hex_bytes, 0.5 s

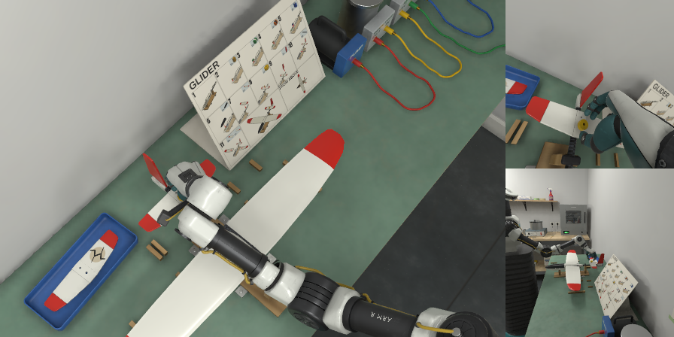R -128 1290 541, -3 100 4, -56 -5 83, 30, tips 15 25 124, 24 70 125, 7 70 125, -10 40 60, -22 41 54. Base. Camera 1441, 3 90 43, 100 -3 0

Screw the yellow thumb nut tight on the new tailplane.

7E879F76565384A51DAD38008008008008008008008008008067F481C8077EF83B800800800
